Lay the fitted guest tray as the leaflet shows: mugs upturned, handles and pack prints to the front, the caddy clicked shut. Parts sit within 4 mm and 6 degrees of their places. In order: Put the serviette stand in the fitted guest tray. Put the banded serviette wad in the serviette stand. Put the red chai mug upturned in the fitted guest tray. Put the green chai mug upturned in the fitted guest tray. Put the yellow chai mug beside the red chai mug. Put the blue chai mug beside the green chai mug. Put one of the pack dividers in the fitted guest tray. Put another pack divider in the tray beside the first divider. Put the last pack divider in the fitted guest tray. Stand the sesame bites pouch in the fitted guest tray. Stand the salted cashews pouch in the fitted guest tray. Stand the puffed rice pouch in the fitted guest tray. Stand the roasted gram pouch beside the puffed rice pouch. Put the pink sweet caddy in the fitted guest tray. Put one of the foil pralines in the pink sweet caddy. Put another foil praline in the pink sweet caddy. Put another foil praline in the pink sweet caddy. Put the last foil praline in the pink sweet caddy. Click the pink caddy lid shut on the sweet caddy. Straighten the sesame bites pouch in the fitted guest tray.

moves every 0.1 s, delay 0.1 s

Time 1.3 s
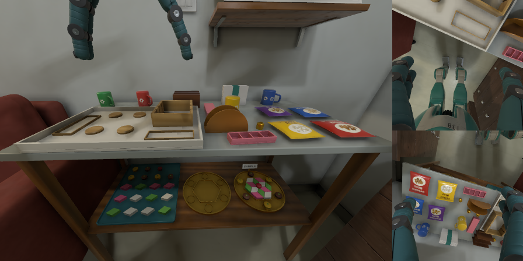C529 R567471306499600500408499462126t500425646i512574647m488574647e628441272 L478498308500600499593501538126t500575645i512426647m488426647e414453271 E478528

hold
E497490
E489469
E481446
E478437
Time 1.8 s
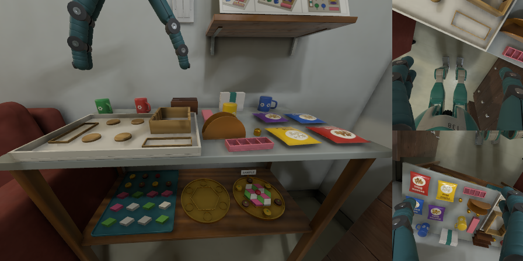C523 R564474308499600500409499458126t500425646i512574647m488574647e626443276 L475500306500600499591501541126t500575645i512426647m488426647e413455268 E475522

E483450
hold
hold
hold
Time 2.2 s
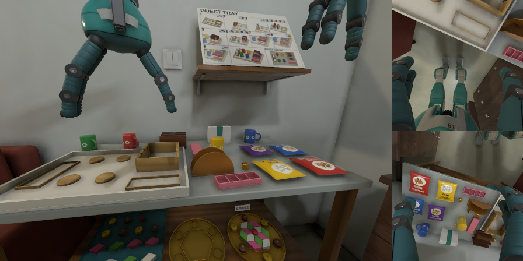C513 R560478312499600499412499453126t500425646i512574647m488574647e623448284 L471505305500600499589501546126t500575645i512426647m488426647e411459263 E472512

hold
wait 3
E512509
E537527
E565547
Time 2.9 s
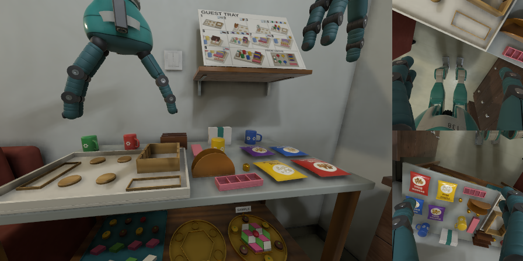C515 R564477309499600500409499458126t500425646i512574647m488574647e626447277 L475504306500600499591501542126t500575645i512426647m488426647e413458267 E475514

E579558
E573553
E548535
hold
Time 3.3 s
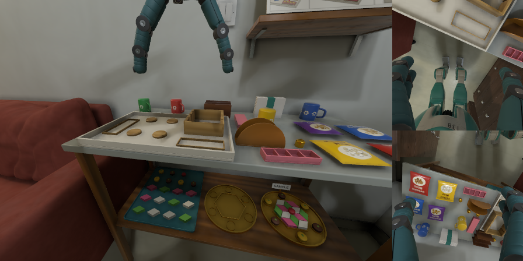C527 R586472286499600500401499486126t500425646i512574647m488574647e636441238 L500498310500600499599501513126t500575645i512426647m488426647e429453291 E492527

hold
hold
hold
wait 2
R513492506 L509491503499508497500t500495500i500505500m500505500
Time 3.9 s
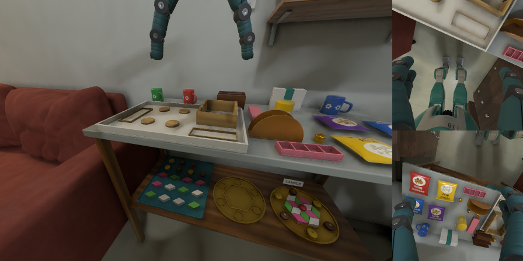C529 R587471283499600500401499489126t500425646i512574647m488574647e636441234 L503498310500600499600501510126t500575645i512426647m488426647e431452293 E494528

R528486512 L518483507499517493500t500488500i500512500m500512500
R538496516 L525485510500521491500t500488500i500512500m500512500
R542512518500500499500 L528493511500523490500t500490500i500511500m500511500
R541525517 L528499511501524490500t500493500i500511500m500511500
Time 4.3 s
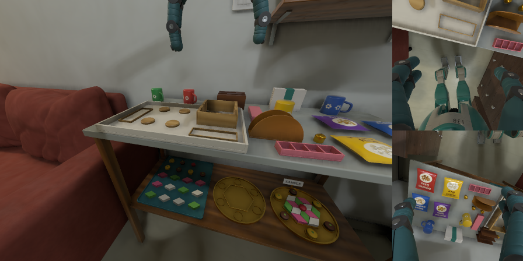C529 R600469289499600500401499489126t500425646i512574647m488574647e637442231 L511493313510600497598490485108t500563646i512438647m488438647e437453294 E494528

R536533515e505510489 L526502510502524490500t500495500i500511500m500511500
R528540512e504510491 L525503510502523489500t500495500i500511500m500511500
R522544509e503508491 L524504510503523489500t500494500i500511500m500511500
R514544505e503509493 L522507509505523489500t500492500i500511500m500511500
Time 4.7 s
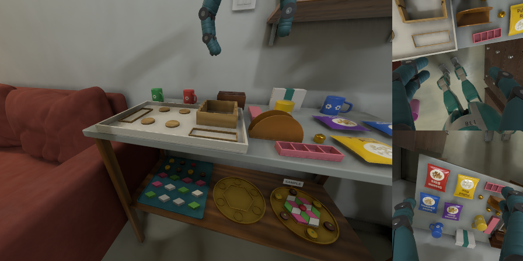C529 R614485295499600499401499490126t500425646i512574647m488574647e639446226 L523493318524597493584476452089t500556646i512451647m488451647e443457294 E494528

R507537502e503509494 L522507509506523488500t500492500i500504500m500504500
R502522501 L522508509506522488500t500491500i500504500m500504500
L521510508506522488500t500491500
L521510508507522488500t500498500i500505500m500505500
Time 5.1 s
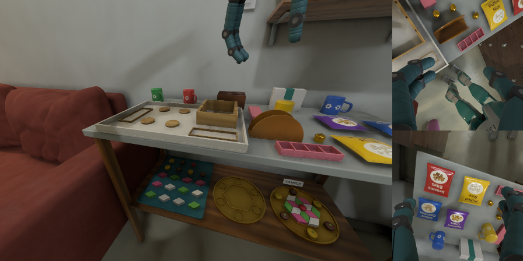C529 R618498296500600500401500490126t500425646i512574647m488574647e639448225 L533496321538592490557468424072t500547646i512458647m488458647e447463294 E494528

L520513508508521488500t500483498i500517498m500517498
L520514508510521488500t500497500i500501500m500501500
L520516508510520487500i500496500
L519519508511520487500t500505500
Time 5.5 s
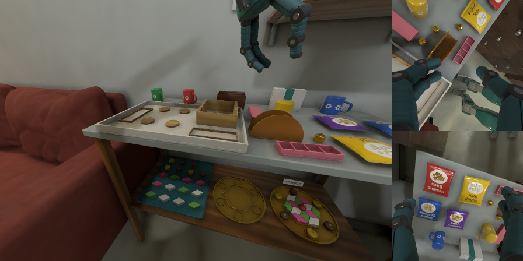C529 R617498296500600500401500490126t500425646i512574647m488574647e639448225 L543502325550585487524472407054t500537646i512466646m488466646e452470294 E494528

L518522507511520487500i500496500m500496500
L516525507512519487500
L514529506513518487500
L510531504512516488500
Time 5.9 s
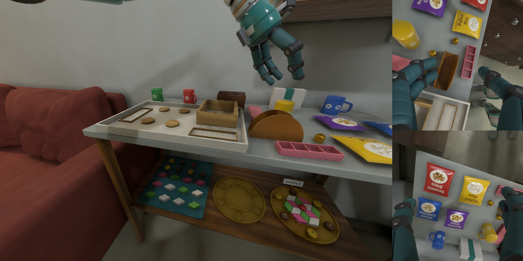C529 R617498296500600500401500490126t500425646i512574647m488574647e639448225 L551512328562577484491486401063t500541645i512460647m488461647e456480292 E494528

L506530502510512490500
L503519501506507495500
hold
hold
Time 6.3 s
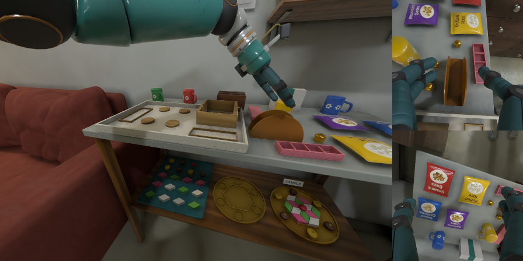C529 R617498296500600500401500490126t500425646i512574647m488574647e639448225 L553522329568571482475500403063t500541645i512460647m488460647e457486290 E494528

L499500500500500500500
L499500500
L500502500
L500514500
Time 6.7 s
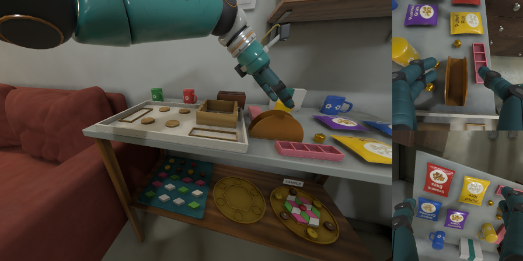C529 R617498296500600500401500490126t500425646i512574647m488574647e639448225 L553522329568571482475500403063t500541645i512460647m488460647e456487290 E494528

L500527499
L500530499
L500525500
L500515500
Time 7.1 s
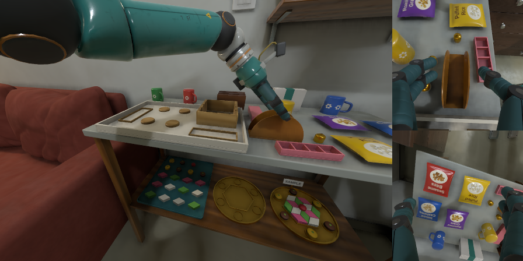C529 R617498296500600500401500490126t500425646i512574647m488574647e639448225 L553532328568571482475500403063t500541645i512460647m488460647e458492288 E494528

L500505500
hold
hold
Lt500496500i500504500m500504500
Lt500495500i500505500m500505500
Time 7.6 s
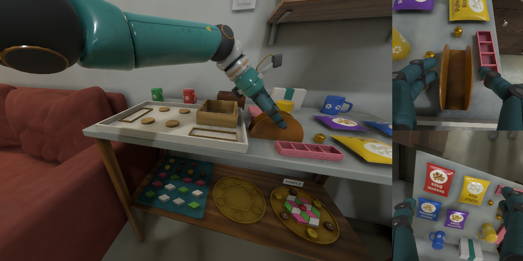C529 R617498296500600500401500490126t500425646i512574647m488574647e639448225 L553535328568571482475500403062t500540645i512461647m488461647e458492288 E494528

Lt500495500i500505500m500505500
Lt500495500i500505500m500505500
Lt500495500i500505500m500505500
Lt500495500i500505500m500505500
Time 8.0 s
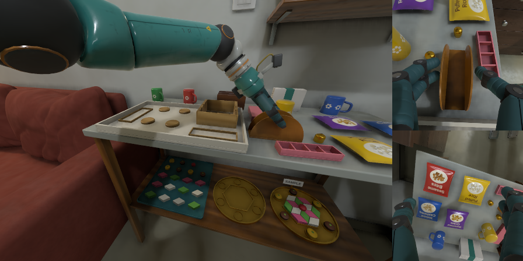C529 R617498296500600500401500490126t500425646i512574647m488574647e639448225 L553535328568571482475500403050t500534646i512467647m488467647e458492288 E494528

Lt500495500i500505500m500505500
Lt500495500i500505500m500505500
Lt500495500i500505500m500506500
Lt500499500i500501500m500501500
Lt500494499i500504499m500504499
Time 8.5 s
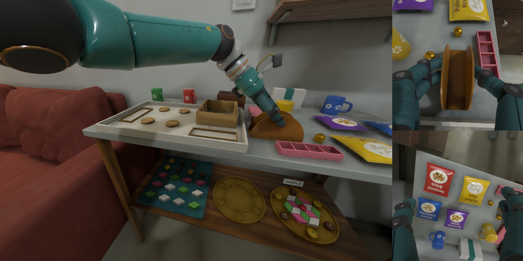C529 R617498296500600500401500490126t500425646i512574647m488574647e639448225 L553534328568571482475500403041t500530646i512471647m488471647e458492288 E494528

Lt500488496i500509497m500509497
L500498500t500483495i500512497m500512497
L502487498
L501475497501499501500i500512497m500512497
L490466500502495502500
